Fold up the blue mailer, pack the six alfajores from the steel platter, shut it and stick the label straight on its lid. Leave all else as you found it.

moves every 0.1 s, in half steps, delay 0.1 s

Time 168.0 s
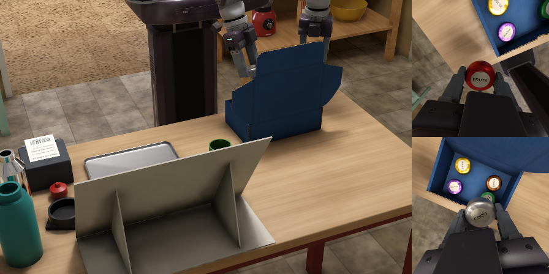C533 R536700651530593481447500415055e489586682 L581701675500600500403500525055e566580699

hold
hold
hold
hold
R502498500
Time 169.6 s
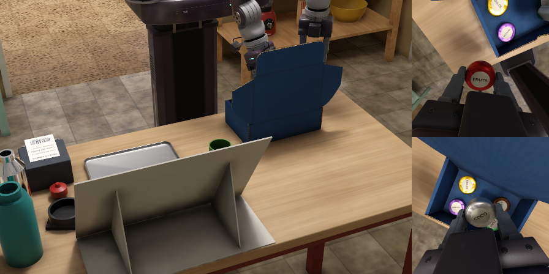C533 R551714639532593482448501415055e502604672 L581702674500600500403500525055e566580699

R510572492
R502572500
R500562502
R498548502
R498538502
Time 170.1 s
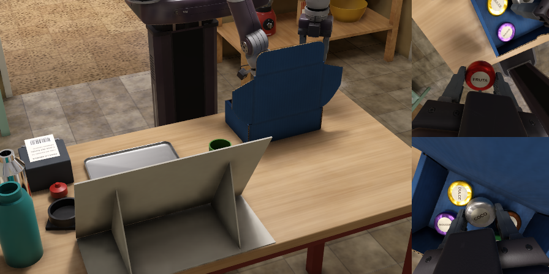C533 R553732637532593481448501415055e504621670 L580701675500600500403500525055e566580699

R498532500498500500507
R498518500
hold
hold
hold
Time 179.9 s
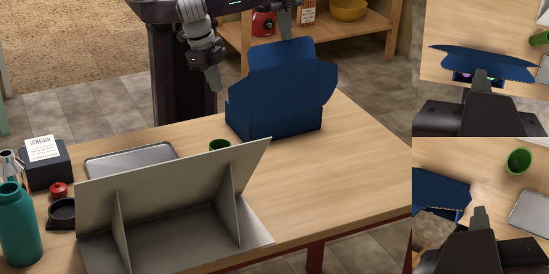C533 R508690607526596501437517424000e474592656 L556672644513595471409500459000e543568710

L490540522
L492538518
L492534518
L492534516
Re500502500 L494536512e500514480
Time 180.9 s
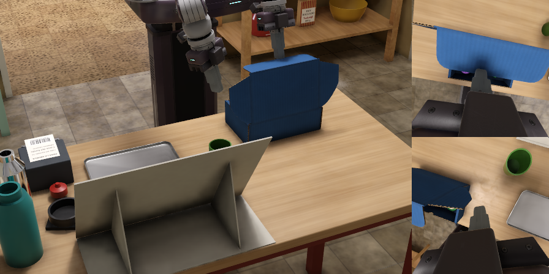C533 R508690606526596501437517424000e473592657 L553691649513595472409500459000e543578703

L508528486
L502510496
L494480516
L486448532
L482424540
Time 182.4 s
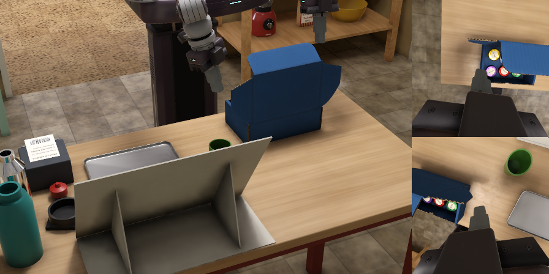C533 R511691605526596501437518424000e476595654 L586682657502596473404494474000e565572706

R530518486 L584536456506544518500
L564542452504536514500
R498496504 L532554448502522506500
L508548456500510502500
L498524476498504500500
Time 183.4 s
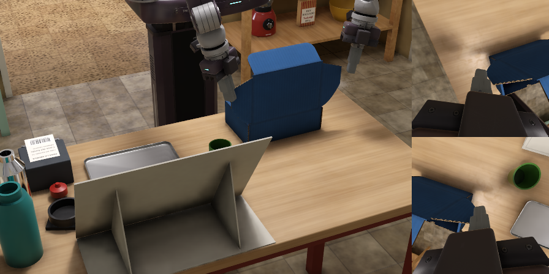C533 R517695602526597501437517424000e479598653 L602696642482596481402482505000e581592692

R496498500 L498498498
L498498498
hold
hold
R498498510 L492496508
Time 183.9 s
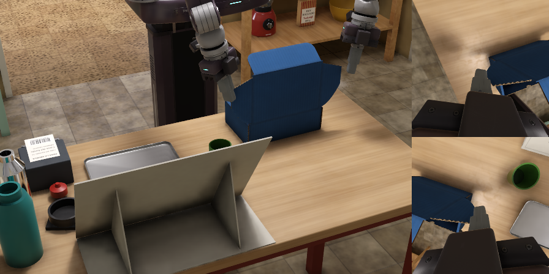C533 R516695602526597501437517424000e478598653 L602696641482596481402483505000e581592692

R500498518 L484496512
R500496522 L480496516
R498496522 L482498516
R496498522 L484498518
R496500522 L486500518
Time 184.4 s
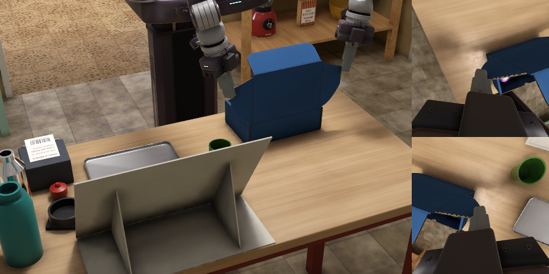C533 R516695607526597500437517424000e478595656 L598696645482596481402483505000e579589694

R496500524 L484500520
R494502528 L480502522
R494502532502502500500 L478502524502496502500
R496504538504506500500 L472504528502492504500
R502504544506514498500 L464504526504486504500
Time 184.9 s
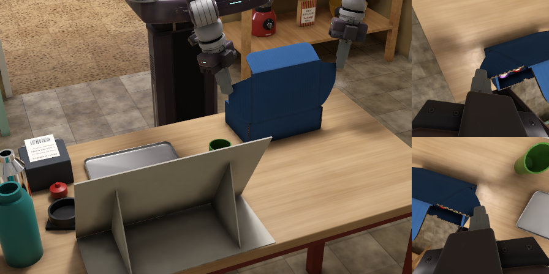C533 R515695614526597500436517425000e477592660 L594696651483597481402483502000e577586697

R508502548506522498500 L456504526504478506500
R514502546508528500500 L450502518506472508500
R522500544510532500500 L448500510506468508500
R530500540510530500500 L446500502506470508500
R532500534508526500500 L452500496504474506500
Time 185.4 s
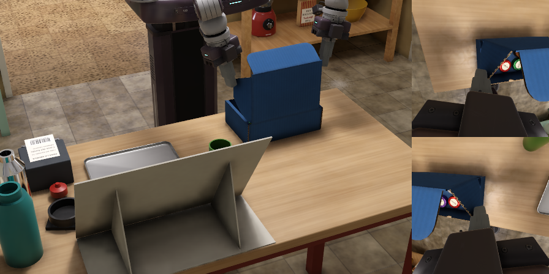C533 R520696626526597500419522445000e480589665 L581697655483597481405478477000e571582697

R522500520506518498500 L470500496502482504500
R504500504504510498500 L492498500502490504500
R480498486502504500500 L524498506
R460496470500504500500 L550498510500496502500
R452498460502506500500 L562498510500494502500
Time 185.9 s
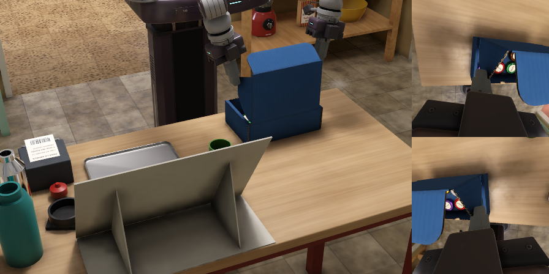C533 R519696625526597501414524455000e479589665 L583697655482596481409476466000e572583697

R452498452502508500500 L566496506502490502500
R464496440504516500500 L566496490504484502500
R476496436506522500500 L562496476504478502500
R488498458504516500500 L538498480502484502500
L514498492
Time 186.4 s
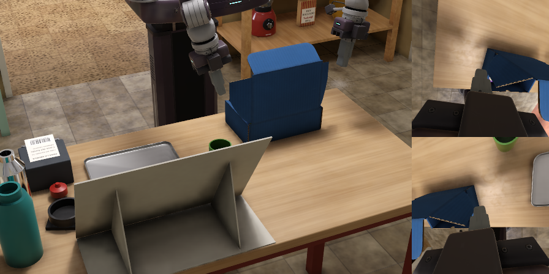C533 R510695611527596502409526468000e475592656 L599697652482596481415475454000e580587697

hold
R496498504
hold
hold
R500500500
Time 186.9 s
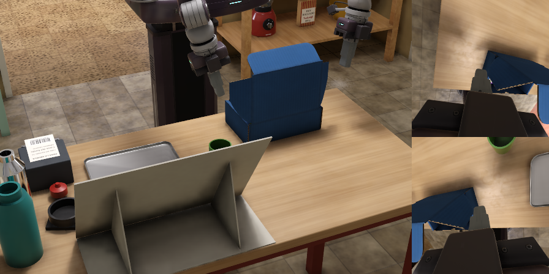C533 R510695610527596501409526468000e475592656 L599697652482596481415475454000e580587697

R502498502 L500500500
R500498502
L498498502
hold
hold
R520498488506526500540 L494496476506476506540
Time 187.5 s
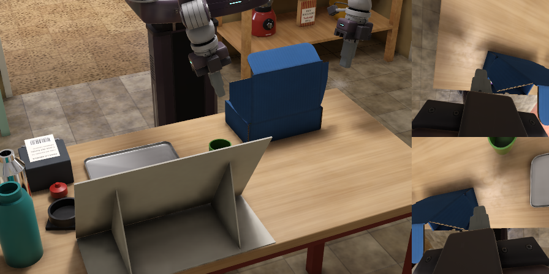C533 R510695610527596501409526468000e475592656 L599697652482596481415475454000e580587697

R542498478512550502540 L488496452510452510540
R554498486514550502540 L474500448510450510540
R558498504512542500526 L458500458506458508529
R558498518508536498500 L446498468504464506500
R556498528506530498500 L440498476504470506500
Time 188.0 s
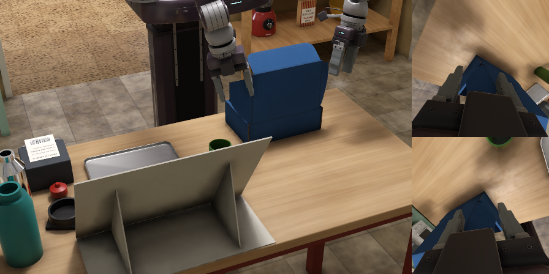C533 R525695609526597501404526510066e484595654 L591697640482597481443475422066e575589690

R542498534504516498500 L444498490502484504500
R530500538500506500500 L450498502500494502500
R520500538500502500500 L458498508
R518498536 L462500510
R516498534 L462500510
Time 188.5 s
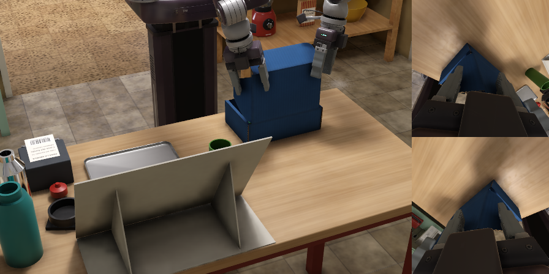C533 R533696618526597500405525518067e488593659 L579697640483597481449475418066e569586689

R514500534 L462502512
R502508538 L466508524
R488516544 L472516536
R484520544 L478522540
R482524540 L480526540
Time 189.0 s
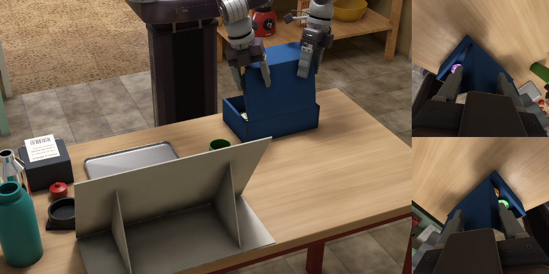C533 R533699628526597500405525518067e489592664 L571700646483597481449475418066e565585690

R482530536 L484532538
R482536534 L486536536
R480540530 L488540532
R482540526 L490542530
R484542522 L494544526
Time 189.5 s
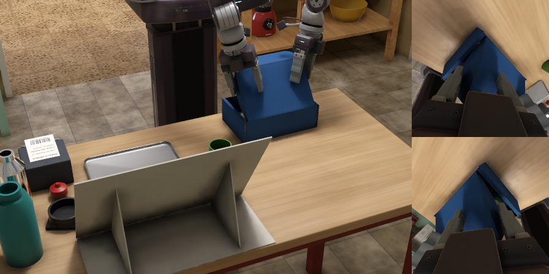C533 R529709636527596500405526519067e489596665 L568710655482597481449474418067e566590691

R486542518 L496542522
R490526512 L498528512
hold
R498502500
R498500500
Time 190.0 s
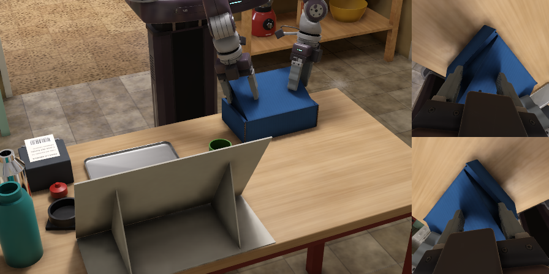C533 R527715638527596501405526518067e489600665 L568716658482596481449474418066e567595691

hold
hold
R488476504 L500476510
R480454502 L502452518
R478444488 L514442510
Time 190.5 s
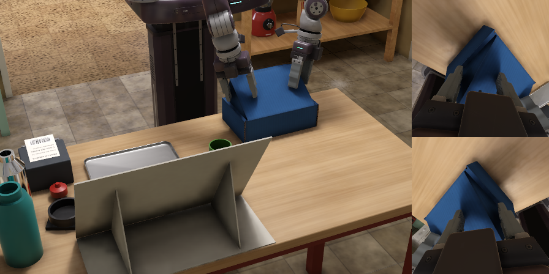C533 R525710638527596501405526518066e486596667 L568711659482596481449474418066e566591694

R484448468498496500484 L526444494500504500500
R496466446496480498500 L526436482498518498500
R506488434492462494474 L516428478496534496500
R512504438488450492500 L500432482494546494500
R516512446484444490491 L488440488492554492500
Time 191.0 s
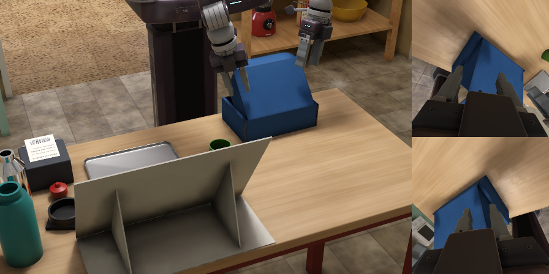C533 R525704624530595502405530493035e483596661 L573694655481596481432473432066e566579698

R518514462484444490500 L480456496492558490500
R518516472484444490493 L476466502492560492500
R518516480484442490500 L476476504492558492500
R518516484484442490495 L474482506492556492500
R518518488486442490500 L472486508490558492500
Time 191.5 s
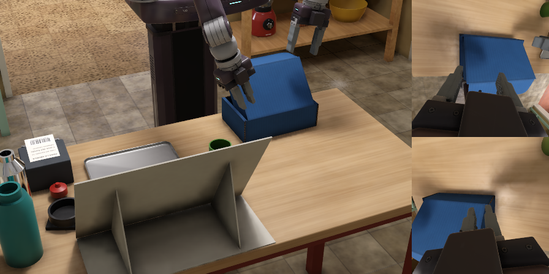C533 R530708616536593507426533441014e484606655 L567686655479597484405476480066e560574702

R516518490486444490495 L470488508490558492500
R518518492484444490500 L470490508492558492500
R520518494484442488500 L470490506492558492500
R522520496484442488500 L468494506492556492500
R526522498486444490491 L466496506492556492500
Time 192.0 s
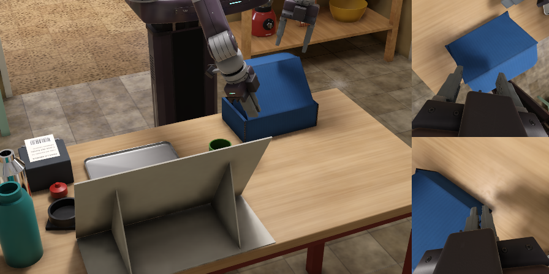C533 R535714614539591514471527408009e486616651 L559684656479597488407484535066e556573704

R540528508486450492500 L464500504492556492500
R556534518488460492500 L464502502490556492500
R568538538492478496500 L464504502490558492500
R566538550498492498500 L462504504492558494500
R540524536 L462504504492556494500
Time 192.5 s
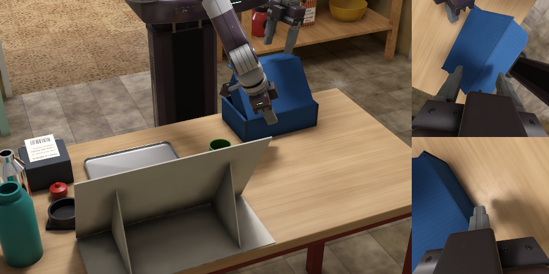C533 R550723620537591519502520402000e496628652 L550685657480598491438495578066e550573704

R514508514 L464504502490552492500
L476502502494532496500
hold
L498500502500502500500
hold
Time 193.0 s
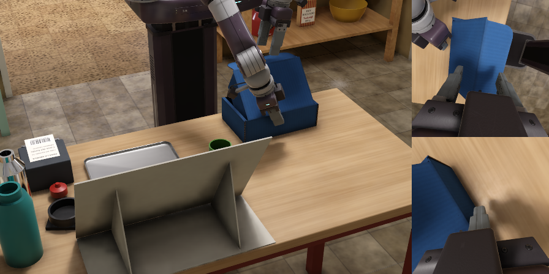C533 R552725622538591519502520402000e497629653 L545685657481598492460500592066e548573703

hold
hold
hold
R498496504
L500498504
hold
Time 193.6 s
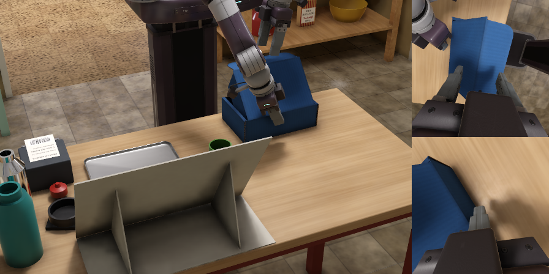C533 R552724622538590519501520402000e497628653 L545685657481598492460500592066e548573704

hold
L498498502
hold
R498500506498500500500 L498510502
R494502516 L498534506
R494502518 L496550508
R496500510 L496546504
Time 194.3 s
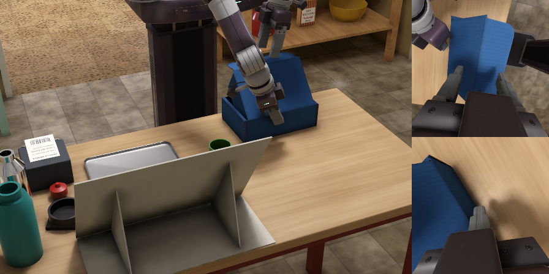C533 R551725624538591518501519402000e496627654 L545690658481598492460500592066e548577700

L496540506500498500500
L496532510
L496528512
L496528512
L496530508
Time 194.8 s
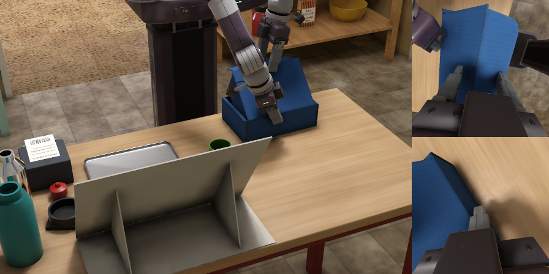C533 R551725624538591518501519402000e496627654 L544701660481598492460499591066e549583697

L496530504
L500528498494500498497
L504528490484500494500e498524502
L506526484476500490500
L508526480472500488500
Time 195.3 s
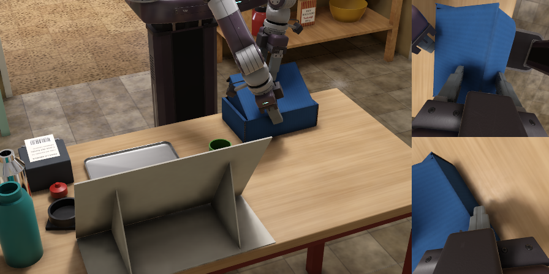C533 R551725624538591518501519402000e496627655 L544709659484598485460507591063e548590697

L506524486478500490500
L502526500488500494500
L496524510502500500500
L492518518514500506500
L490518522526500510515
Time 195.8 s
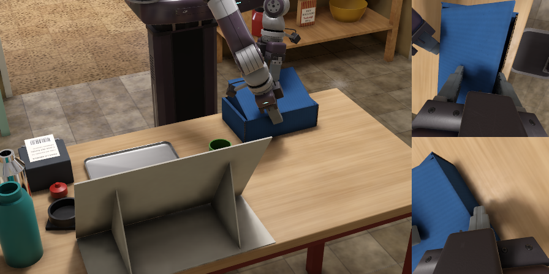C533 R551725624538591518501519402000e496627655 L544715658488596476460518590065e547596700

L490518522532500514500
L492520518528500514513
L494524512518500508500
L496524508
L496518506
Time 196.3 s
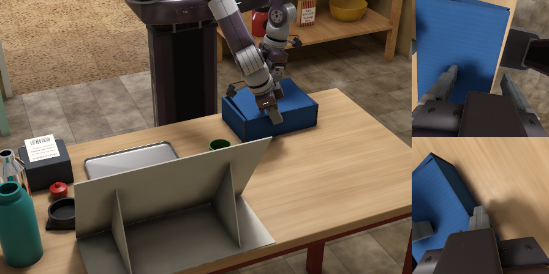C533 R551725624538591518501519402000e496627655 L543720661480598495460496591086e550599687

L498510506
L498506506
R490480494 L498488506
R476444482 L498462506
R460420476500504502500 L502440502502492502496
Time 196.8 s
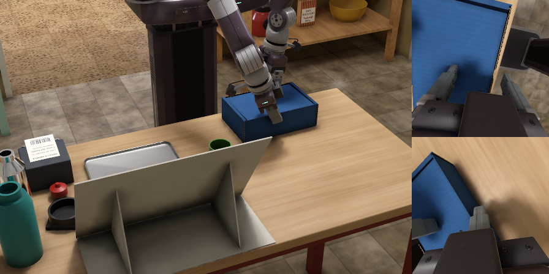C533 R550722623538591518501519402000e494623654 L543720662480598495460496591086e550596688

R446416478500508504500 L512436502502480500500
R434426490500520508510 L526440500502464500492
R420444504500536514508 L538446496502448498500
R410456516500548516512 L546454496502438498491
R404460520500552518500 L550458496502436498500
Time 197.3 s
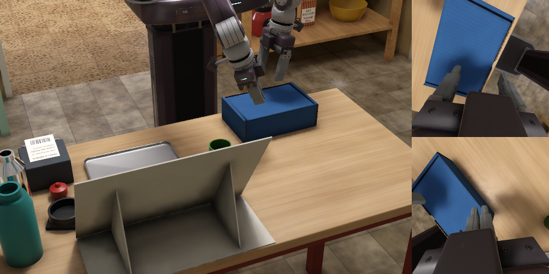C533 R533704620535593510480518404010e483603660 L549705661483598490433496574064e553583695

R404462522500550518505 L550460496502436498491
R404462522500550518500 L548462494502436496500
R402462522502552518505 L548462494500436496492
R402464524502552520500 L548462496500436496500
R402464524500552520505 L550464498502436498491
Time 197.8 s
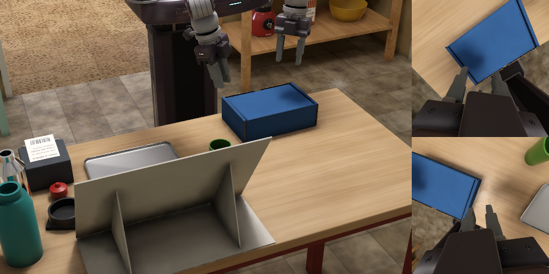C533 R507693626522597496435512425022e471586672 L563694659493598483403497524048e556574699

R402462524500554520500 L550464498502436498500
R424470520500542516500 L538470500500450496500
R462484512500520508500 L518484500500476498500
R488496506502506504500 L504496500
hold
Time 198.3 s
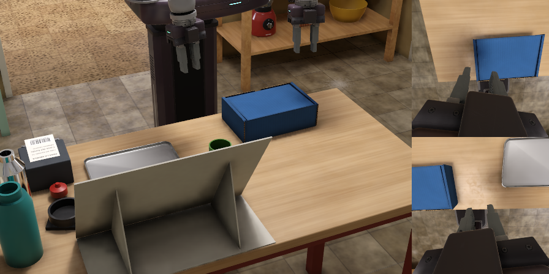C533 R489687630509599490413503450027e466579679 L572687658501598483401499483039e558570700

L500500502500500498500
hold
hold
hold
R498496502500500500503 L500498502500498500492
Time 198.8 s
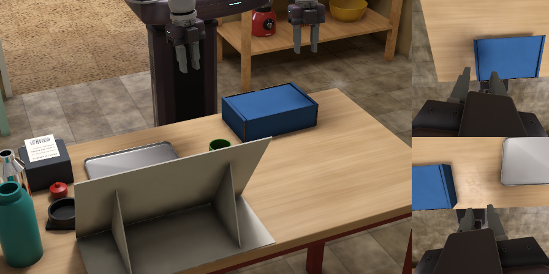C533 R489687631508599491413503451027e466579679 L572688658502599483401499483039e557570700

R486488502488508496500 L514488500500480500500
R466476502472520492500 L534472498500456500500
R470474502464518488500 L530472502500460498500
R490480498464508484500 L514486504
R502486494466502484500
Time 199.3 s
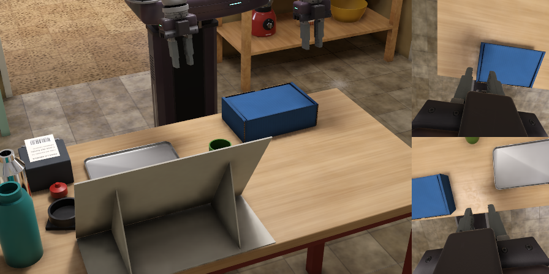C533 R485683631513595470409500460030e462572687 L577683658507598484408500461031e558568702

R500490494476500488500 L500500498500500500500
L500500500
R500498500498498496500
hold
hold
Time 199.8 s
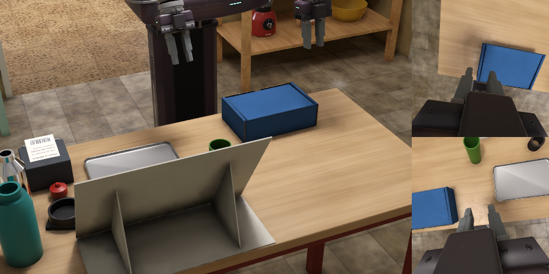C533 R485681629519588457408500460030e462570686 L577684658507599484408500460031e558569702

R498498504
hold
hold
hold
hold
R502500502
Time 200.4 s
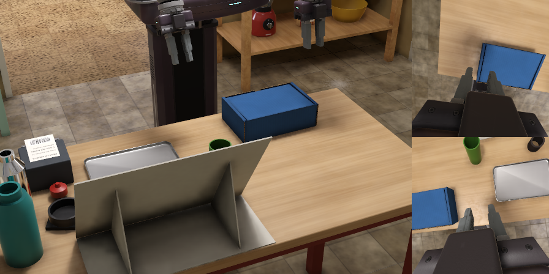C533 R485681629519588457408500460030e462570686 L577684658507599484408500460031e558569702

hold
R500500502
hold
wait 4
B500499500
B497495500
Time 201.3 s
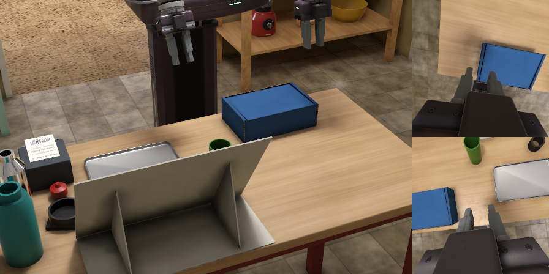C533 R485682629519588457408500460030e462570686 L577684658507599484408500460031e558569702

B493488500
B489479500
B485471500
B482464500
B478457499
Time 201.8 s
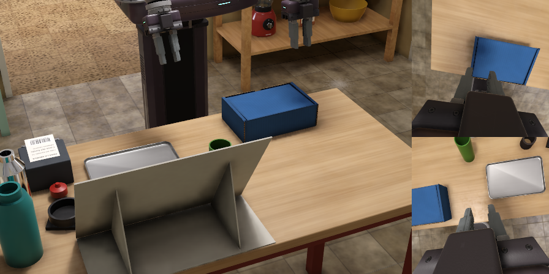C533 R471682630519588457408500460030e448570687 L563684659507599484408500460031e543568703

B475452499
B472447500
B471444500
B469440499
B468438499
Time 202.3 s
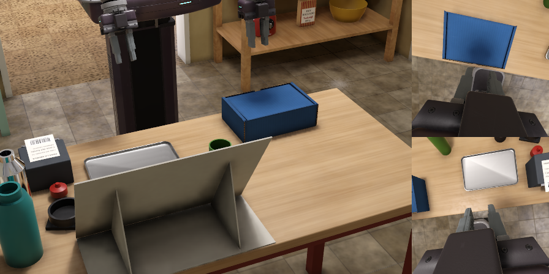C533 R438681633519588457408500460030e415570689 L531684661507599484408500461031e511568705

B468438500
B468438500
B469440499
B471442499
B472446499
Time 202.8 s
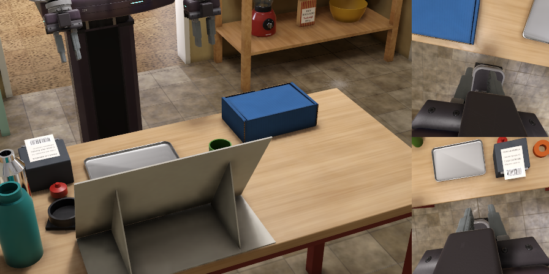C533 R401682635519588457408500460030e378570691 L493684663507598484408500461031e474569708

B474450500
B477456500
B481462500
B484469499
B488476500
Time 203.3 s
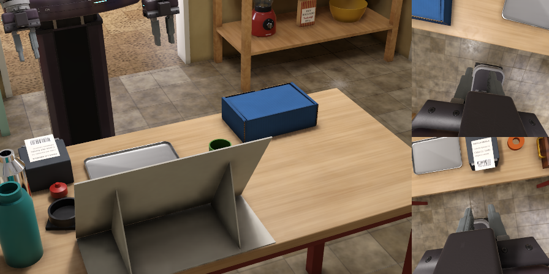C533 R375682637519588457408500460030e352570693 L467683665507598484408500461031e449569709

B492484500
B496492500
hold
hold
hold
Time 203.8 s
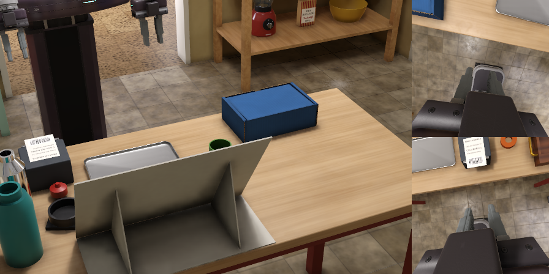C533 R371682637519588457408500460030e348570694 L463684665507599484408500461031e444569710

hold
hold
R506500484486478508500e506506490
R516502466472454518500e514510472
R518504462466446524500e522508454 Le502498500
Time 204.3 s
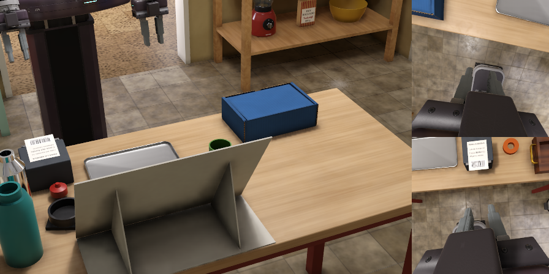C533 R372682633521585452416490446030e349571691 L463684665507598484408500461031e444568710

R516506464466448526500e524508448 Le500500502
R514512468464450528500e520520454
R514514470464450528500
R512518474464452528500
R512520474462454530500
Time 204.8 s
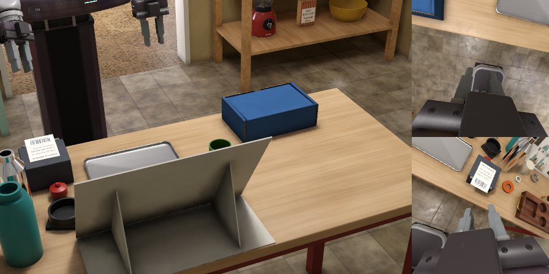C533 R376686624526574438456452424030e354577679 L463684665507598484408500461031e444569710

R512526474460454534500
R512530474460456534500
R514536474458458534500
R514546472456462534500
R516562468452472524500
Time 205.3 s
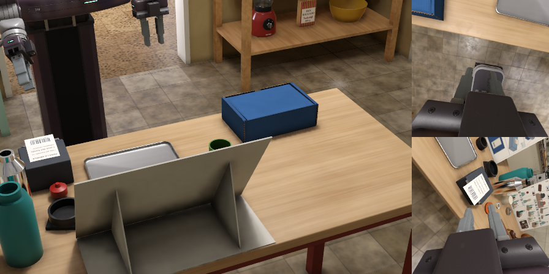C533 R380695616532557425505420441030e359594668 L463684665507598484408500461031e444569710

R518578466450480512500
R518588468460490504500
R516584472474496498500
R508552486486498496500
R500518500
